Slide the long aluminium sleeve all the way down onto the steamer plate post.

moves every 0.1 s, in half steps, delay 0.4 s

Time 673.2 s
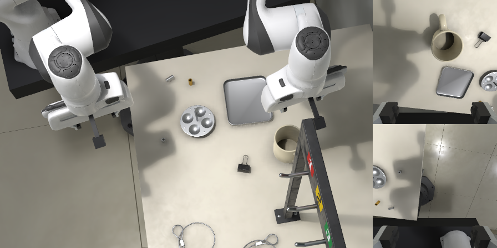C565 R417839408500600500405500469080e356747503 L542852421500600500405500469080e528752529

hold
L486506507498506500500
L467518521496514499500
L443528537492522498500
L427536545490526498500
L417540551488530497500
L417542551488532497500
L417542551490532500500
L415542551489530502500
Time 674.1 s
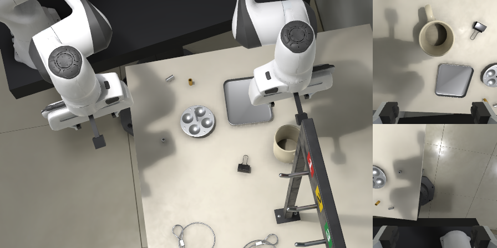C565 R417839408500600500405500469080e356747503 L530857428501600495401500484080e526750535

L415542551489530502500
L417542551489530502500
L439530538491522502500
L473514519498510502500
L498502502
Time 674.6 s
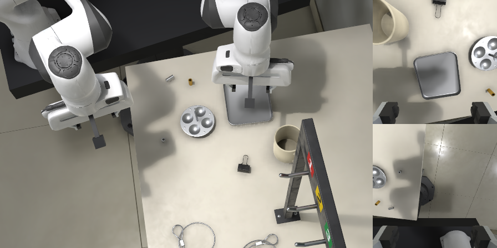C565 R417839408500600500405500469080e356747503 L507869442498599484401500514080e521749540

hold
hold
L500500500
L495502503498502500460
L479512512496510501460
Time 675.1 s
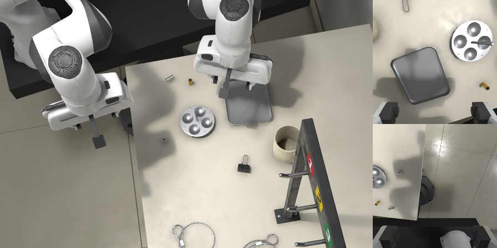C565 R417839408500600500405500469080e356747503 L499873447496598481403500524080e519749541

L458524524495516503460
L439536536493522503460
L429542542491528504475
L425544545491530504500
L425546543489530504500
L425546543490532506500
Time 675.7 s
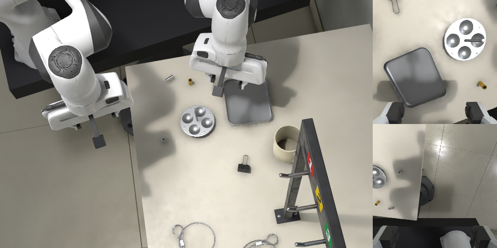C565 R417839408500600500405500469080e356747503 L493876450492597479405500532046e518749539

L425548545490532508500
L425546543490532508500
L430546540492532508500
L435542537492532508500
L444540533492530508500
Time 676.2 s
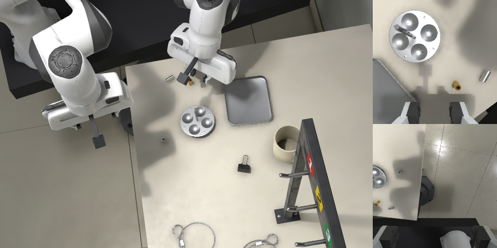C565 R417839408500600500405500469080e356747503 L472888462481595474419500558032e512754527

L458530526494524509500
L474522515496516507500
L489510506499508504500
hold
hold
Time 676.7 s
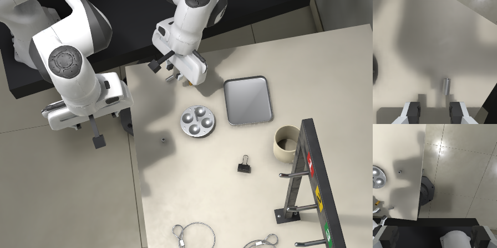C565 R417839408500600500405500469080e356747503 L455900472468591475439501580032e504764513

L500500500
L500504500
L502514498
L503526497
L502534498
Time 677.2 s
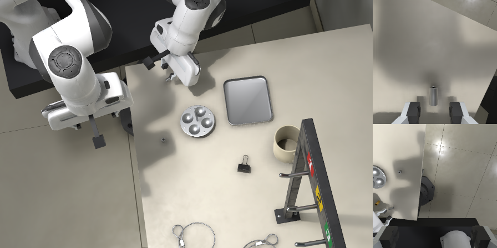C565 R417839408500600500405500469080e356747503 L452901473464590476444500583032e504766510

L500536500
L500526500
L500514500
hold
hold
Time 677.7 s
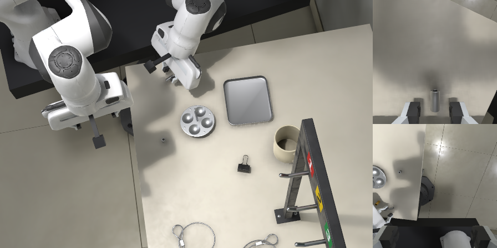C565 R417839408500600500405500469080e356747503 L453908473464590476444500583032e502772505

L500500500500500500468
hold
hold
hold
hold
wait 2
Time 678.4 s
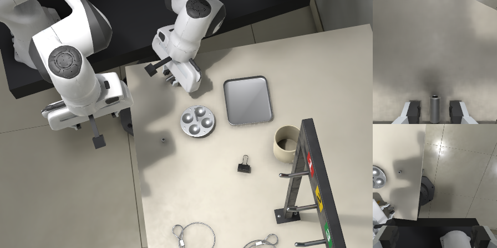C565 R417839408500600500405500469080e356747503 L453910473464590476444500583032e501773503

hold
L502486498503504495500
L503470497507508487500
L504464493513512478500
L506466489516516473500
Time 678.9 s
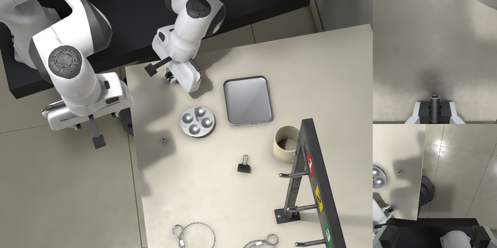C565 R417839408500600500405500469080e356747503 L453910473464590476444500583011e501773503

L509466486517518469500
L510468482517516469500
L509468477515516468500
L511470476514516466500
L512470474512516466500
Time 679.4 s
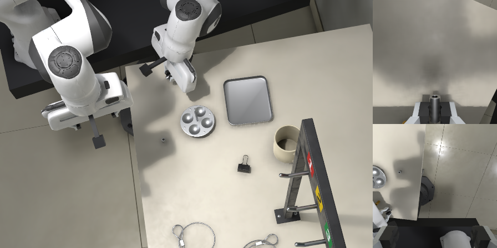C565 R417839408500600500405500469080e356747503 L454903471478597488453500588011e504761516

L513474470511516468500
L513476468511518468500
L514478466510518465500
L514478466508516465500
L514480464506516464500
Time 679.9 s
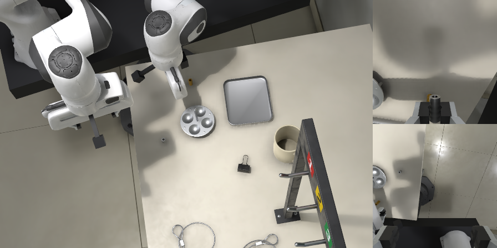C565 R417839408500600500405500469080e356747503 L457895465507600502468500595011e503758522

L514482464505516466500
L514486466504518464500
L514486466504518464500
L512488466501518466500
L512490466499518465500
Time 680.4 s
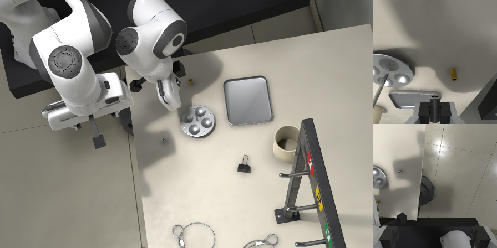C565 R417839408500600500405500469080e356747503 L461889455539592507483500599011e499762519

L511492468500518463500
L509492469500518463500
L511494470497518465500
L508496473496518464500
L507498477495518466500
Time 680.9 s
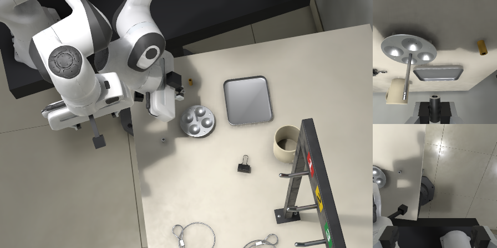C565 R417839408500600500405500469080e356747503 L465885446566575500500500600011e491769514

L506500483496514472500
L504502491496510481500
L501504496498506489500
hold
L500502500
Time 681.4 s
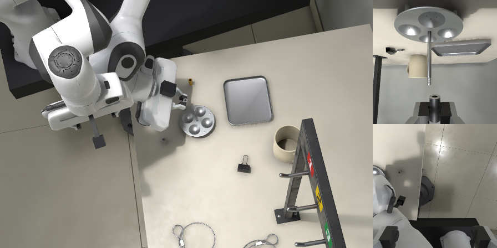C565 R417839408500600500405500469080e356747503 L468882438586550487515500599011e482777511

hold
L502500500
L517504498
L530506494
L530506494500500498500
L517504498
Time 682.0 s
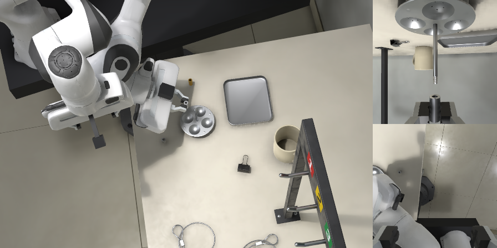C565 R417839408500600500405500469080e356747503 L468883437588544484518500598011e481778511

L506506499
L502506498
L500506500
L500506502
L500508500
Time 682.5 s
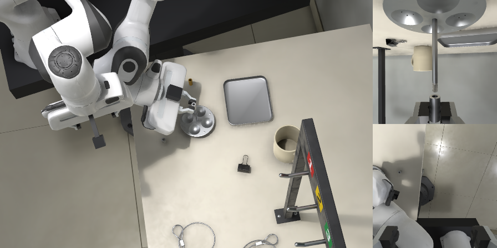C565 R417839408500600500405500469080e356747503 L474884437589543484519499598011e483777510

L500510500
L500506500
hold
hold
L500514500
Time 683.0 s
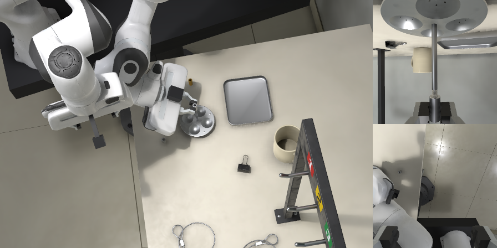C565 R417839408500600500405500469080e356747503 L474886437589543484518499598011e482779509

L500532500
L500548500
L500556500
L500554500
L502548500
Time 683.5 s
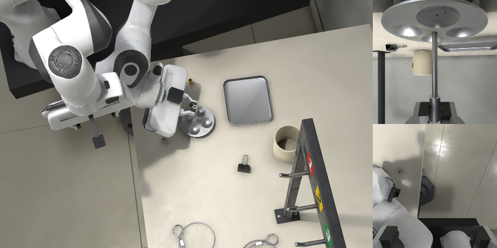C565 R417839408500600500405500469080e356747503 L474890437589543484518499598011e481781508

L500534500
L500524500
L500514500
L500508500
L500504500
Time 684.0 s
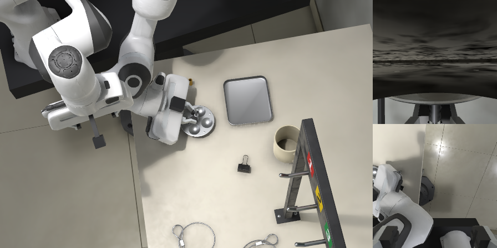C565 R417839408500600500405500469080e356747503 L474903437589543484518499598011e478789504

hold
L500502500
hold
L500502500500500500513
hold
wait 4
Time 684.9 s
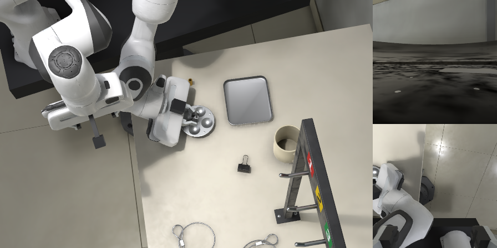C565 R417839408500600500405500469080e356747503 L474905437589543484518500598011e478790504

L496498501500500500512
L481488504
L464474506500500500540
L449456509500500502540
L445442510500500500523
